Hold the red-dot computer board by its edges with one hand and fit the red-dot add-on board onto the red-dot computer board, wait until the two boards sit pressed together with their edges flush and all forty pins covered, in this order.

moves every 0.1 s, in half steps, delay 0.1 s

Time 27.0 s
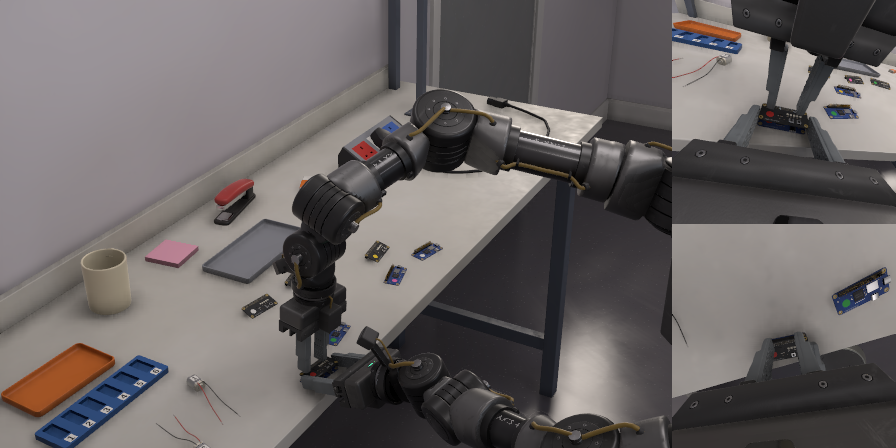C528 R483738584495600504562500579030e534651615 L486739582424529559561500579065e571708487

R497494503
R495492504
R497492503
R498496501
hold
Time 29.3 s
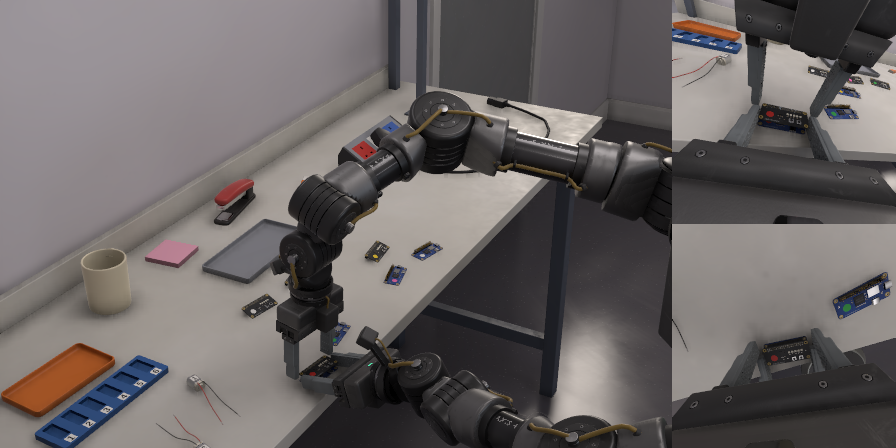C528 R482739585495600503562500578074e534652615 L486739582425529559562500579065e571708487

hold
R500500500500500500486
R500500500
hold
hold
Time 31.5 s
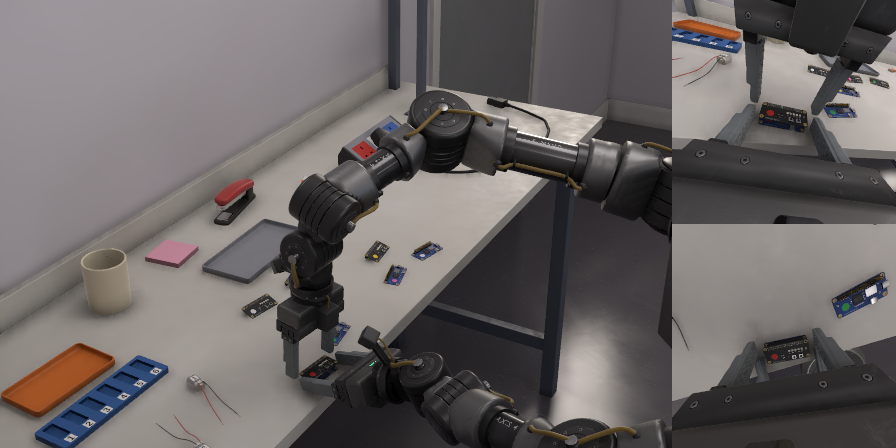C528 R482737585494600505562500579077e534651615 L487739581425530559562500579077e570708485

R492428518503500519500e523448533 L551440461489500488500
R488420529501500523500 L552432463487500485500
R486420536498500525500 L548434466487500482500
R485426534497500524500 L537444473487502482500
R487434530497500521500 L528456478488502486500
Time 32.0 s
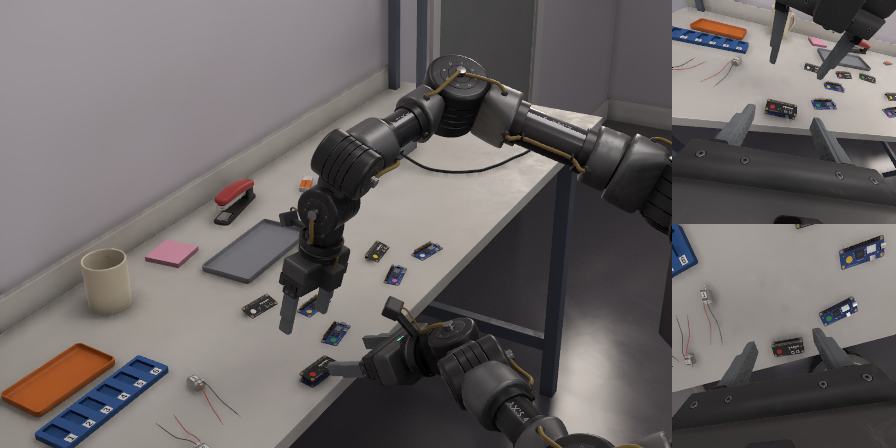C528 R480719591476597506561510579077e540640624 L499724572429543556562500579077e566701470

R490446522496498517500 L517474486
R492458518496498514500
R495476512
hold
hold
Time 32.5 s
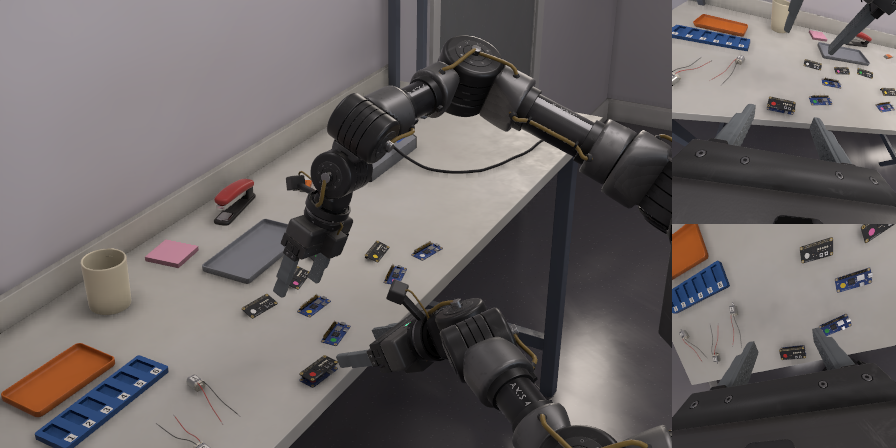C528 R478708596465594503559519579077e546635634 L502720569431548554562500578077e565697469

hold
hold
hold
hold
hold
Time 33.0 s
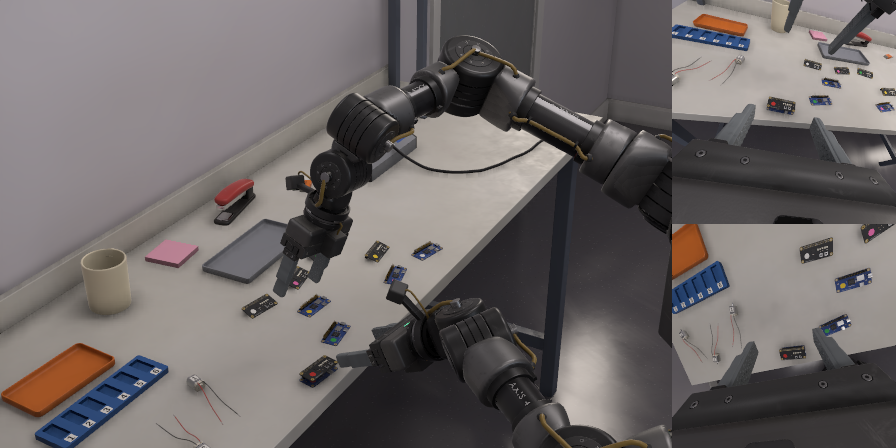C528 R478709596465594503559519579077e546635634 L502720569431548554562500578077e565697469

hold
hold
hold
hold
hold
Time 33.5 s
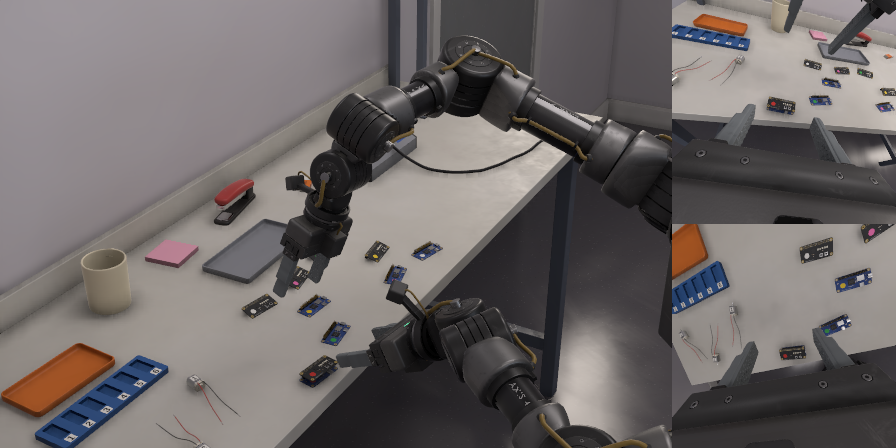C528 R478709595465594503559519579077e546635634 L502720569431548554562500578077e565697469

done
